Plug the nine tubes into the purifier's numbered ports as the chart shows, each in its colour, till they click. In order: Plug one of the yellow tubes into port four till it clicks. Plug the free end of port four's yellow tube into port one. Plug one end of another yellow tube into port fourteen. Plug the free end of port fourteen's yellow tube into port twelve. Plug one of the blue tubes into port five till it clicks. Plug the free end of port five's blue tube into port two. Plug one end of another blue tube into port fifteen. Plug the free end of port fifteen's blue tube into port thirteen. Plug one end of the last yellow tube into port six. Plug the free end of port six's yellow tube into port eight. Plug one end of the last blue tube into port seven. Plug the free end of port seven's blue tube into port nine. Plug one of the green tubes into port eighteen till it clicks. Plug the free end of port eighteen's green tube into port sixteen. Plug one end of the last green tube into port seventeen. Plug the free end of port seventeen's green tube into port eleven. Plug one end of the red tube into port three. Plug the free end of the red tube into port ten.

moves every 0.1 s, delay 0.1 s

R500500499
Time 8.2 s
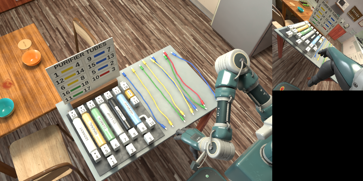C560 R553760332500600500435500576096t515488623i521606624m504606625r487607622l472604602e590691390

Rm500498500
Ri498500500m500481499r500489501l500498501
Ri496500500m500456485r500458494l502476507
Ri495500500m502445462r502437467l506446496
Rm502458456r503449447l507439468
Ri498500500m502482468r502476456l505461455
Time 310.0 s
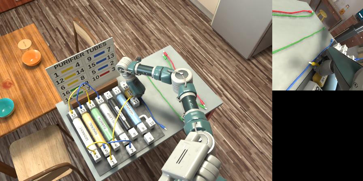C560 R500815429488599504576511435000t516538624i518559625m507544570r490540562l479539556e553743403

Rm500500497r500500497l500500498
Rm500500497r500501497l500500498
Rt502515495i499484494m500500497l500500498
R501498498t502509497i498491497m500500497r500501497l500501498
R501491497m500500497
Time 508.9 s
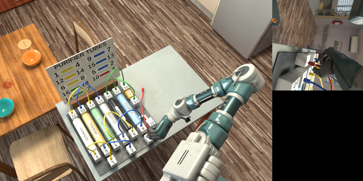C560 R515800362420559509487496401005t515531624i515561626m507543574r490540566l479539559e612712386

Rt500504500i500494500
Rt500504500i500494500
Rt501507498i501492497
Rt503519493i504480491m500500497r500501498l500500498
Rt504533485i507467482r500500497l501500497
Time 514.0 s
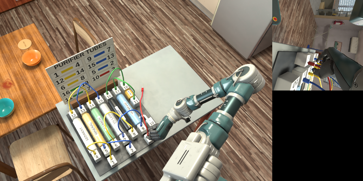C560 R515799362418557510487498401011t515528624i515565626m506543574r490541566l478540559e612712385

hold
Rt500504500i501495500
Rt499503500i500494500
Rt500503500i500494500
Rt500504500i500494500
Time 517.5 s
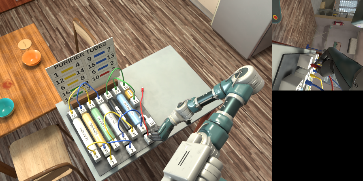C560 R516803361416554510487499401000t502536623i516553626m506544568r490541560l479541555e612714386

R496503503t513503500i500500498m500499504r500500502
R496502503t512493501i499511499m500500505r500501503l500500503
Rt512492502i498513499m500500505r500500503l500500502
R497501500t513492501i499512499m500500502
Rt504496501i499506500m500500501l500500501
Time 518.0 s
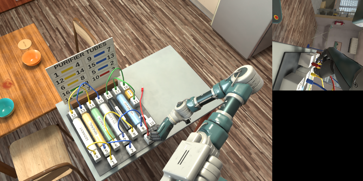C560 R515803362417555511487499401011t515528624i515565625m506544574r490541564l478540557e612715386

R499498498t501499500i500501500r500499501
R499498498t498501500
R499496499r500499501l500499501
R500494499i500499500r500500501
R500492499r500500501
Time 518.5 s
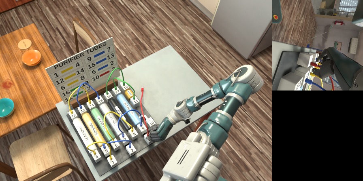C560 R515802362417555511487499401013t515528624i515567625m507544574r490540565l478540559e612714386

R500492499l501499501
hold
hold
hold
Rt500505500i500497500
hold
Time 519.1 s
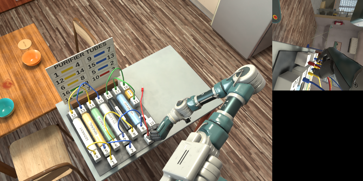C560 R515800362417555511487499401011t515528624i515566625m507544574r490540566l479539560e613712385

Ri500497500
Rt500504500i500496500
Rt500504500
Rt500504500i500496500
Rt500499500i500496500
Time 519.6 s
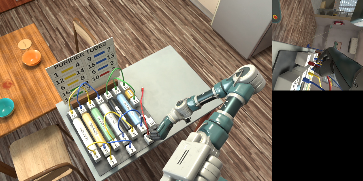C560 R515800362417555511487500401003t515535625i516560625m507544574r490540566l479539560e613712385

Rt500499500i500496500
Ri500496500
Ri500496500
Ri500496500
Rt501507498i501494498
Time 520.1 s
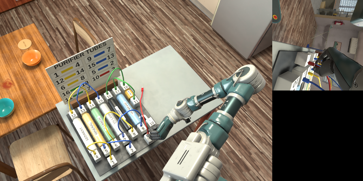C560 R515800362417555511487499401002t515533625i516556626m506544574r490540566l479539560e613712385

Rt502520493i503483492m500500497r500500497l500500498
Rt503524491i504479490l501500497
Ri504481491m500500497r500500497
Rt503525490i505476489m500500497r500500497l501501497
Rt504529487i506472485m500500497r500500497
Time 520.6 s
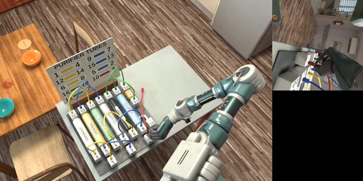C560 R515800362417555511487499401000t515537624i516554625m507544570r490540563l479539557e613712385

Rt505533484i507469482m500500497r500500497l500500498
Rt505536480i508465478m500500497r500500497l500500498
Rt506540477i509461474m500500497l500500498
Rt506541475i509460472m500500497r500501497l500501498
Rm500500497l500501498
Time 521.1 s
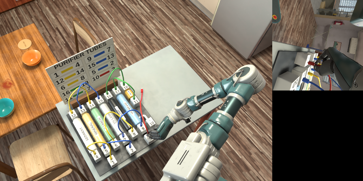C560 R515799361417555511487499401000t515538624i516554625m507544566r490540558l479540553e613712385

hold
Rm500501498r499501499l500501499
Ri509459472l500501499
Rr500501499
R500503500r500501499
R501506501500500500500r500502499
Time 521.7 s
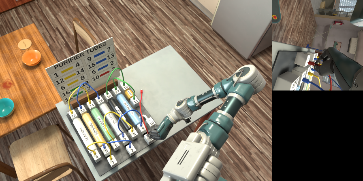C560 R515799361417555511487499401000t515539623i516555625m507545563r490542556l478541551e613712385

R501509502500500501500
R502512503
R502514504500501500500
R501515504
R501513504
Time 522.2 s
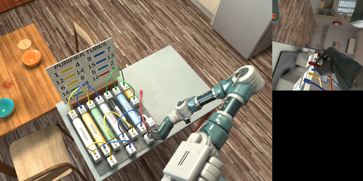C560 R516801362415552509487497401000t515539623i516555625m507545563r490543556l478542551e612714386

hold
hold
hold
hold
R500504501
R499497499
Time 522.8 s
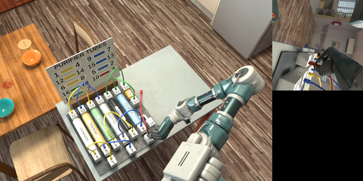C560 R516801362415551509487497401000t515539623i516555625m507545563r490543556l478542551e612714386

R499496498
hold
hold
hold
Ri509459472
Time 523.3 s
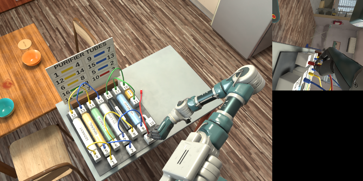C560 R516800362416554510486498401000t515539623i516555625m507545563r490543556l478542551e613713385

R500498499
hold
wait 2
R500499499t506540477
R500500499500500500500t504530485i506470483m500500502r500499502l500499501
Rt501507497i501493496m500499504r500498505l501498506
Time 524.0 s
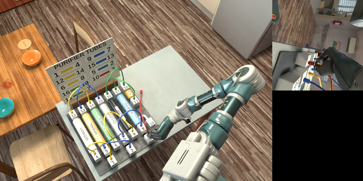C560 R515800362416553510486498401000t515539623i517555625m507545563r490543556l478542551e613713385

Rt500490501i499510500m500499509r500496507l501498505
Rt500487501i498513500m500499505r500498507
R502498499t500494501i499506501l500500502
R510493499500499500500t500495501i499505501m499500502r500501503e509493491
R520486501501497499500i500501500r500500502l500500502
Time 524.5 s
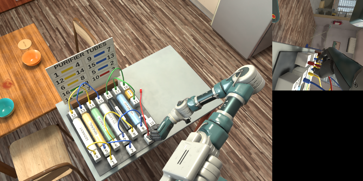C560 R516800362416553510487498401010t515529624i515564625m507544570r490540564l479539557e614712384

R529480508502493498500t500498500
R533478517502488497500m500500502l500500502
R529480527503485496500
R522483535505483496500m500500502
R513488538506482496500
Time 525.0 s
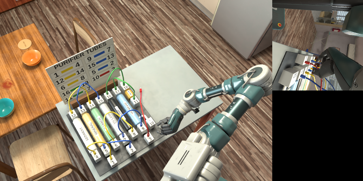C560 R529791368417556500501501400012t515528624i515566625m506544573r490540566l478539559e618700377

R506492539507482496500m500500501
R499496538508483496500
R495498537510484496500
R492501535511484496500
R490502534511485497500
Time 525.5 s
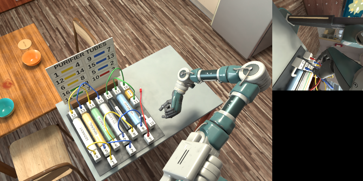C560 R532788388425564482534514407012t515528624i515566625m506544574r490540566l478539559e611704384

R487504533512486497500
R486505532513486496500
R485506529514487495500
R484507527515488496500
R483509525516489496500
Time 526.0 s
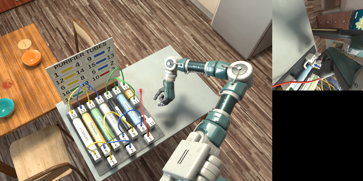C560 R526791405435573479557529423012t515528624i515566625m506544574r490540566l478539559e604717392

R484510524516489495500
R484510523516490494500
R484511521516491494500
R484512520517492494500
R485513518517492494500
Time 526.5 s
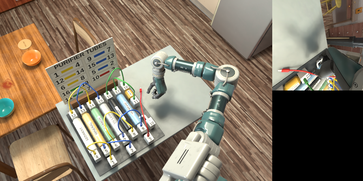C560 R518797418445583489573542445012t515528624i515566625m506544574r490540566l478539559e594732397

R486513516517493493500
R487515515517494493500
R488516513518494492500
R490517512518495492500
R491518510517496492500
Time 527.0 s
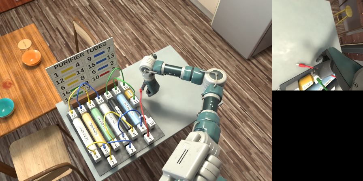C560 R512805427456589509583545468012t515528624i515566625m506544574r490540566l478539559e585741400

R493518508514497493500e484511502
R496512504509498495500
hold
hold
R501499498
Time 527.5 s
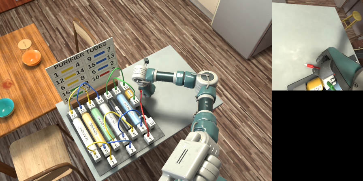C560 R509811431463590522588542478012t515528624i515566625m506544574r490540566l478539559e580744400

R500499498
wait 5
R501499498
hold
hold
hold
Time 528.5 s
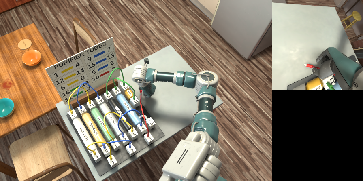C560 R509811431462590522588542478012t515528624i515566625m506544574r490540566l478539559e580744400

R497507504503497500500
R493514509506495500500
R493516508505495500500
R495512503
R498507500
R499504500
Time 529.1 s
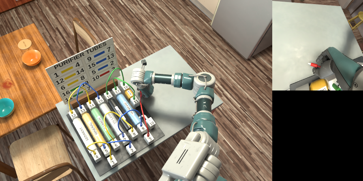C560 R507817434461589525589543485012t515528624i515566625m506544574r490540566l478539559e578748400

hold
R500500499
hold
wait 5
Rt500505500i500495500
hold
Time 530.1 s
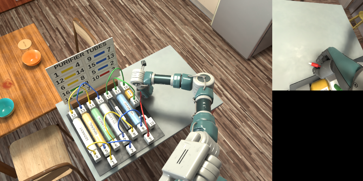C560 R507817434461589525589543485011t515528624i515565625m506544574r490540566l478539559e577748400

Rt500505500i500495500
Rt500505500i501495500
Rt500504500i501495500
Rt500505500i501495500
Rt500505498i500494498
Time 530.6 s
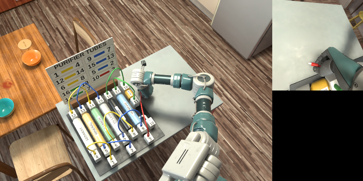C560 R507817434461589525589543485002t515534625i516559626m506544574r490540566l478539559e577748400

Rt501515494i502486494m500500497r500500498l501500498
Rt503523490i504478489r500500497
Rt503525489i504477489m500500497l501501497
Rt503524490m500500497r500500497
Rm500500497r500500497l500500498
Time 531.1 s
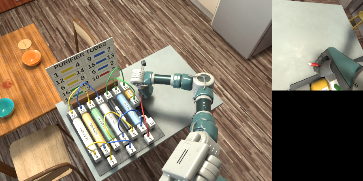C560 R507817434461589525589543485000t515536624i519557625m506544571r490540563l479540556e577748400

Ri502477489m500500497r500500497l500500498
Rm500500497r500500497l500500498
hold
Rt505524490m500500497r500501497l500501498
hold
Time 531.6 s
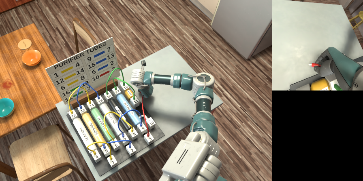C560 R507817434461589525589543485000t513536624i516557625m506544566r490540559l479540554e577748400

R500498498500501501500m500500497l500501498
R501492497498503502500r500501499l500501498
R504485496496505505500
R506477491492507508500m500501499r499501499
R508473486489510509500
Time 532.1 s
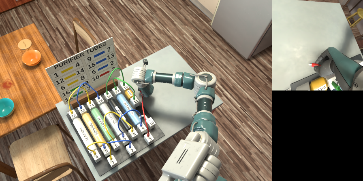C560 R508813433457588522585547477000t513536624i516557625m506544564r490541557l478542551e581745400

R508472481487511510500
R508475479487511510500r500502499
R508477476486511510500
R507479474486511510500
R507481473485511509500
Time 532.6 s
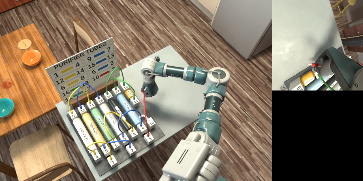C560 R511800422446583512569552450000t513536624i516557625m506545563r490543556l478542551e592733398

R508483472485511509500
R508485471485511508500
R508487471485511508500
R508489471484511508500
R508489472484511507500
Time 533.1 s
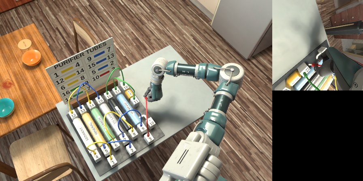C560 R514793408436577503550544425000t513536624i516557625m506545563r490543556l478542551e602720394

R508491471484511507500
R508492472484511506500
R508494473484511506500
R508496474484511506500
R507499475485511505500
